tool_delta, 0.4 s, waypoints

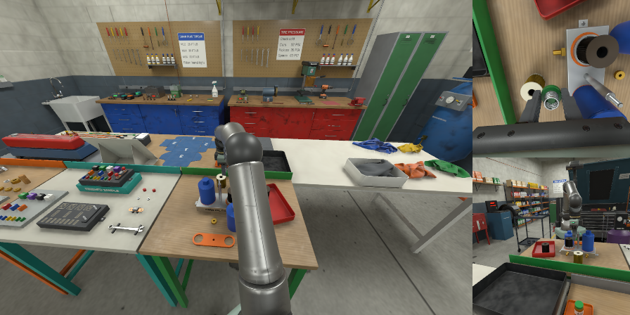R -65 531 680, 0 100 0, -8 0 -100, 32. Base. Camera 694, 0 55 84, 100 0 0

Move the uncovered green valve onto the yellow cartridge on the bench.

R471449527501500500490 B500500500
